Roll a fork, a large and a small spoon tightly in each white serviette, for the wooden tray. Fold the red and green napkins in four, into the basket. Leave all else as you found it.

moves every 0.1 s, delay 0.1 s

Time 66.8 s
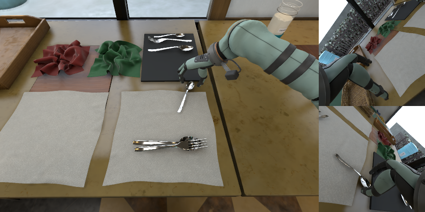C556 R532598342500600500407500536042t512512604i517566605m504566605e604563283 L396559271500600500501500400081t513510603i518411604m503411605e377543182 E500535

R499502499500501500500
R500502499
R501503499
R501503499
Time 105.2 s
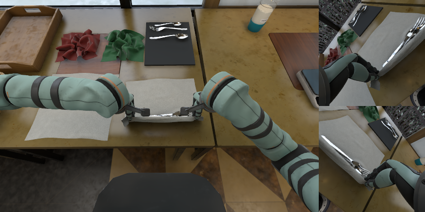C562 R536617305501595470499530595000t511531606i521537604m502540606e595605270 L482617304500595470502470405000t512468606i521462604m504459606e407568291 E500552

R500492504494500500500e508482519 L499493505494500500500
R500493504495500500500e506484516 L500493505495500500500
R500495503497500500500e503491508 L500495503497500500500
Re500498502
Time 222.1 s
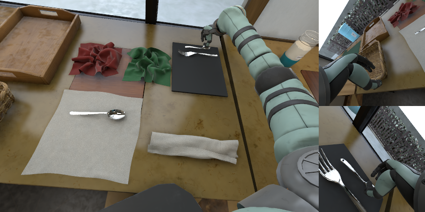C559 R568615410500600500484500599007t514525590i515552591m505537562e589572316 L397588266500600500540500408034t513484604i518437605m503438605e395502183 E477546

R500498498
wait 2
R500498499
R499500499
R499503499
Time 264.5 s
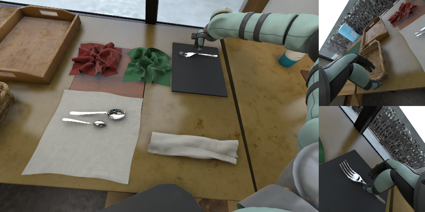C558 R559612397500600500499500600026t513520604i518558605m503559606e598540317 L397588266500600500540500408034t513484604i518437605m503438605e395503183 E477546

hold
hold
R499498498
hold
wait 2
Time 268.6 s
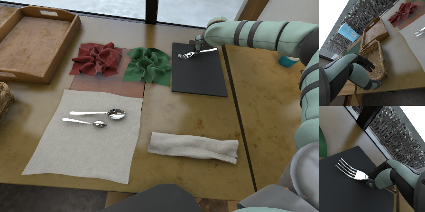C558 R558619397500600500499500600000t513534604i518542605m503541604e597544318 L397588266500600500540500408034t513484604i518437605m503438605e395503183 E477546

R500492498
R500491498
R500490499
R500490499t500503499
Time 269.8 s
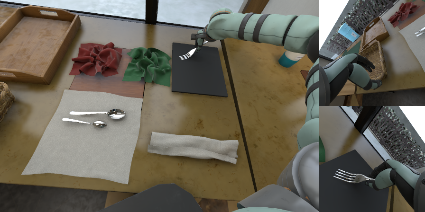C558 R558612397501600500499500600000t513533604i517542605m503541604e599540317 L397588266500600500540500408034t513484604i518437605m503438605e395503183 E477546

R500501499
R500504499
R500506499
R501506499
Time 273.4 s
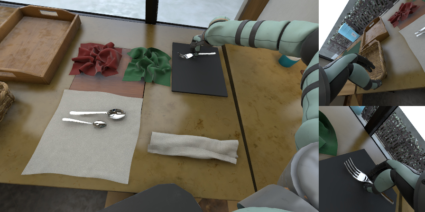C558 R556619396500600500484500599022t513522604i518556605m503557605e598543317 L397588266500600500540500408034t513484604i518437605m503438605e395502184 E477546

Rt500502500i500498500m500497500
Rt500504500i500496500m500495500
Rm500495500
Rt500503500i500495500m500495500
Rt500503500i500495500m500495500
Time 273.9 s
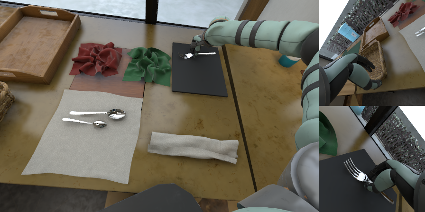C558 R556619396500600500484500599014t513525604i518553605m503551605e598543317 L397588266500600500540500408034t513484604i518437605m503438605e395502184 E477546

Rt500503500i500495500m500495500
Rt500503501i500494500m500495500
Ri500494500m500495500
Rt500501500i500498500m500498500
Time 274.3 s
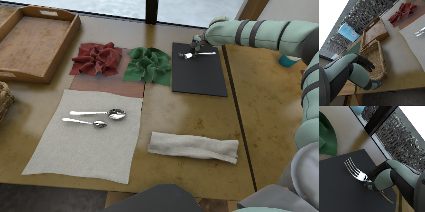C558 R556619397500600500484500599008t513527605i518548606m503546606e598543317 L397588266500600500540500408034t513484604i518437605m503438605e395502184 E477546

Rt501506498i500496498m500499499
Rt501510496i500494497m500499498
Rt501509497
Rt500506498i499495498m500497499
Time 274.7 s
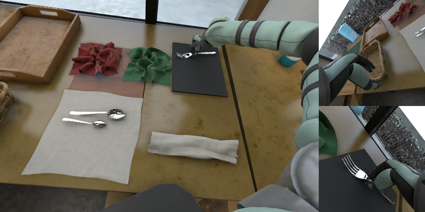C559 R556619396500600500484500599000t513533603i518544604m503544604e598543317 L397588266500600500540500408034t513484604i518437605m503438605e395502183 E477546

hold
hold
hold
R500495499
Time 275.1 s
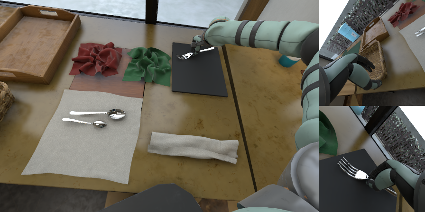C559 R556619396500600500484500599000t513534603i517543604m503542604e598543317 L397588266500600500540500408034t513484604i518437605m503438605e395502183 E477546

R500493499
R500492498
R500492498
R500492499t500496501i501503501m500502501
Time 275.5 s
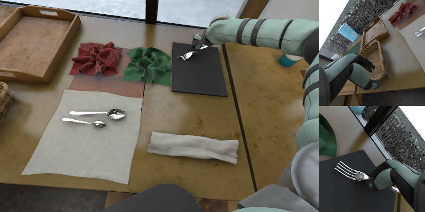C559 R556616396500600500484500599000t513534603i517543604m503542604e598542317 L397588266500600500540500408034t513484604i518437605m503438605e395502183 E477546

R500493499t500500501i501501500m500501500
Rt500499501m500501501
R501497499
Rm500499500
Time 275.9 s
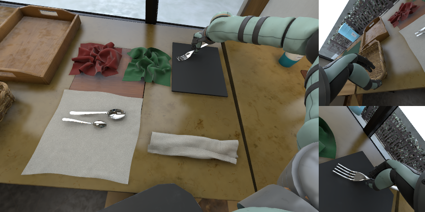C559 R556615396500600500484500599000t512532604i518544604m503543605e599541317 L397588266500600500540500408034t513484604i518437605m503438605e395502183 E477546

Rt501501500
R500499499
R500502499
R500505499
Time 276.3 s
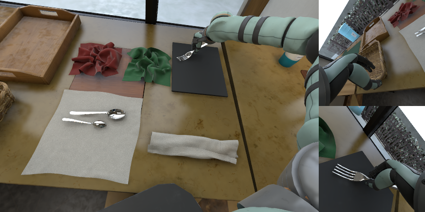C559 R556616396500600500484500599000t513533604i518544604m503542604e598542317 L397588266500600500540500408034t513484604i518437605m503438605e395502183 E477546

R501507499
R501506499
R500503499t500501499
hold
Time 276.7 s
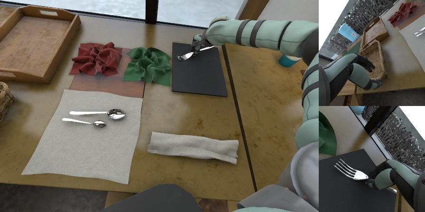C559 R556619396500600500484500599000t513533604i518544604m503542604e598543317 L397588266500600500540500408034t513484604i518437605m503438605e395502183 E477546

Ri500499500
Rt500501500
hold
Rt500497501i500504501m500504501
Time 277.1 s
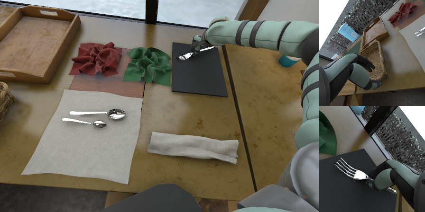C559 R556619396500600500484500599000t513533603i518544604m503542604e598543317 L397588266500600500540500408034t513484604i518437605m503438605e395502183 E477546

Rt500489501i500512501m500514501
Rt500484501i500518501m500518501
Rt500486501m500516500
hold
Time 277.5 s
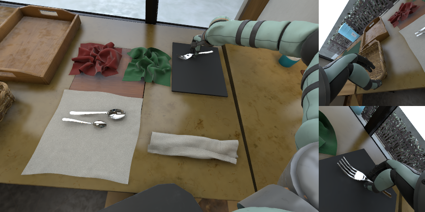C559 R556619396500600500484500599026t513520605i518559605m503559605e598543317 L397588266500600500540500408034t513484604i518437605m503438605e395502183 E477546

hold
hold
hold
Rt500499499
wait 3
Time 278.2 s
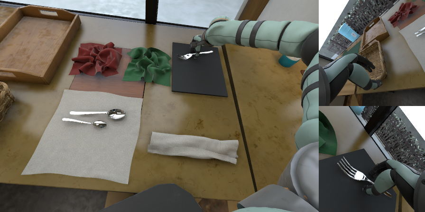C559 R556619396500600500484500599034t513516604i518562605m503563605e598543317 L397588266500600500540500408034t513484604i518437605m503438605e395502183 E477546

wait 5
R497495497501497496500t500498501i500502500m500502500
R493492496502493493500
R490493495502492491500
R490497494502493490500
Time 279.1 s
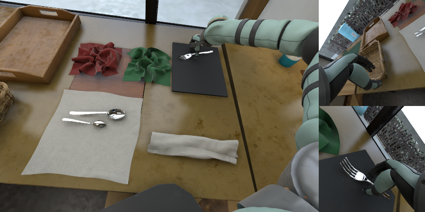C559 R555617396507600502477500597038t513514605i518564605m503565605e597542318 L397588266500600500540500408034t513484604i518437605m503438605e395502183 E477546

R490499493503494490500
R491498494503494491500
R494500496502495493500
R496502497501497495500
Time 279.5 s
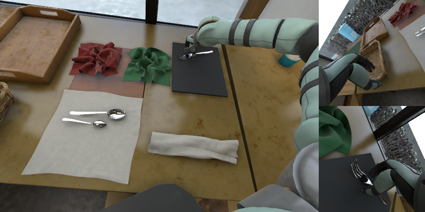C559 R551617394521597507468500595038t513514605i518564605m503565605e595542319 L397588266500600500540500408034t513484604i518437605m503438605e396502183 E477546

R497503497501497497500
R497502498501498497500
R499501498
Ri500501500
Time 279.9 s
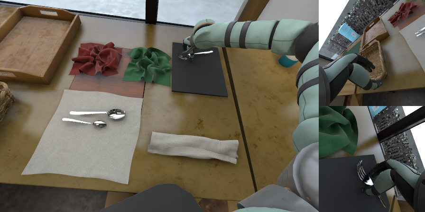C558 R550618393526596510465500594038t513514605i518564605m503565605e594543319 L397588266500600500540500408034t513484604i518437605m503438605e395502184 E477546

R500500499
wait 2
R502499499
R504499500
hold
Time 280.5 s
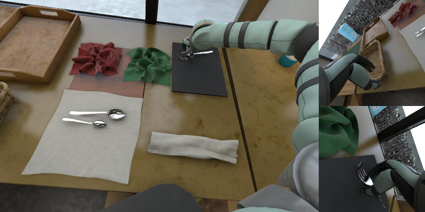C558 R550618393526596510465500594039t513514605i518565605m503565605e594543319 L397588266500600500540500408034t513484604i518437605m503438605e395502184 E477546

hold
hold
Rt500506499i500496500m501495500
R501499499
Rt500506500i500495500m500495500
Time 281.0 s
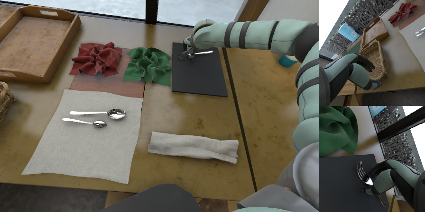C558 R551618393526596510465500594034t513516605i518564605m503563605e594543319 L397588266500600500540500408034t513484604i518437605m503438605e395502184 E477546

Rt500504500i500495500m500495500
Rt500503500i500495500m500495500
Rt500504500i500495500m500495500
Rt500504500i500495500m500495500
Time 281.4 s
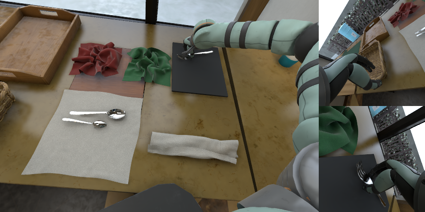C558 R551618393526596510465500594024t513521604i518559605m504556605e594543319 L397588266500600500540500408034t513484604i518437605m503438605e395502184 E477546

Rt500504500i500495500m500495500
Rt500504500i500495500m500495500
Rt500499500i500499500
Rt500504499i500497499m500499499
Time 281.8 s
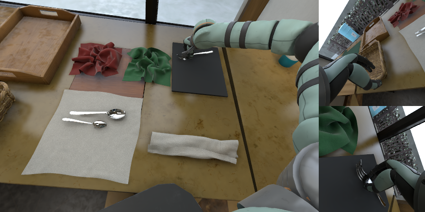C558 R551618393526596510465500594018t513524605i518555606m504552606e594543319 L397588266500600500540500408034t513484604i518437605m503438605e395502184 E477546

Rt500509497i500495498m500498498
Rt501513496i500493497m500498498
Rt501511497i500493498m500497499
hold
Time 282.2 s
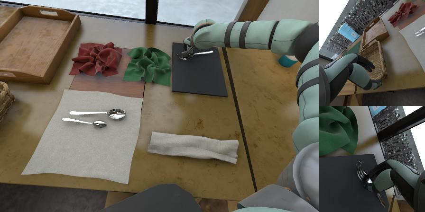C558 R551618393526596510465500594015t513525604i518554605m503552605e594543319 L397588266500600500540500408034t513484604i518437605m503438605e395502184 E477546

Rt501505499i500496499m500498499
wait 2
R501498499
R501496499
R501494500
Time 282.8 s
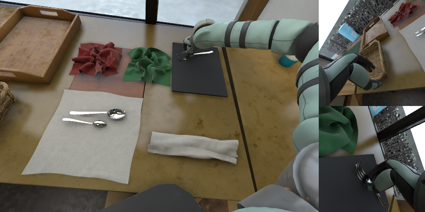C558 R551618393526596509465500594013t513527604i518553605m503551604e594542319 L397588266500600500540500408034t513484604i518437605m503438605e395502184 E477546

R501493499t500503499i500497500m500499500
R500491499t500503499i500498500m500499500
R499491499t500504499i500497500m500498500
R500493499t499499502i500500501m500497501
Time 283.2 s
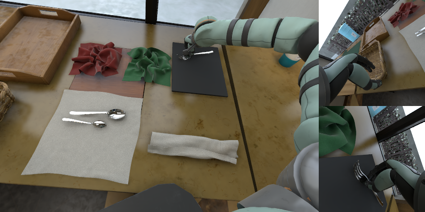C559 R551615393526596510465500594006t513531602i518550604m503549604e595541319 L397588266500600500540500408034t513484604i518437605m503438605e395502183 E477546

Ri500499501
R500497499t499499502i500498501m500497501
Rt500503500i500496500m500495500
Rt500505500i500495500m500495500
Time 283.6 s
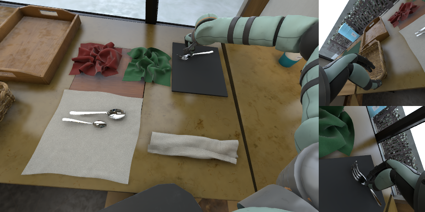C559 R551614393526596510465500594004t513530605i518548605m503546605e595540319 L397588266500600500540500408034t513484604i518437605m503438605e395502183 E477546

Rt500502500i500498500m500501500
R501499499500500502500t500492500i500508500m500510500
R501499499499500504500t500486500i500514500m500515500
R501499499498500505500t500483500i500517500m500516500
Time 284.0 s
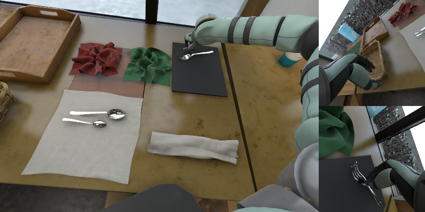C559 R551614393524597509465500594006t513530605i518549605m503549605e596541318 L397588266500600500540500408034t513484604i518437605m503438605e396502183 E477546

R501500500498500506500m500512500
R502500500498500506500
R502500499498500505500
R501500499498500505500
